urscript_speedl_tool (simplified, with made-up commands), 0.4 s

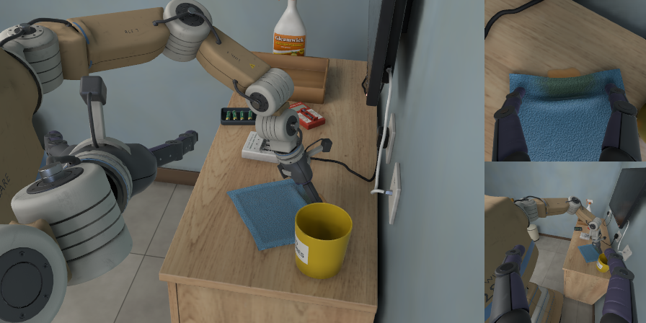R -128 350 518, -5 33 94, 100 2 5, 126, tips 0 -74 146, 0 74 147. L 161 817 977, 37 92 13, 34 0 -94, 126, tips 0 73 146, 0 -74 146. Camera 1633, 1 59 81, 100 -1 0

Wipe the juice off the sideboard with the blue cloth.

right: speedl(in_tool([0.000, 0.000, 0.000, 0.00, 0.00, 0.00]), a=5)
right: rq_move(0)
right: set_thumb([0.000, 0.000, 0.000])
right: set_index([0.000, 0.000, 0.000])
left: speedl(in_tool([0.077, 0.003, 0.033, 0.00, 0.01, 0.00]), a=5)
left: rq_move(0)
left: set_thumb([0.000, 0.000, 0.000])
left: set_index([0.000, 0.003, -0.001])
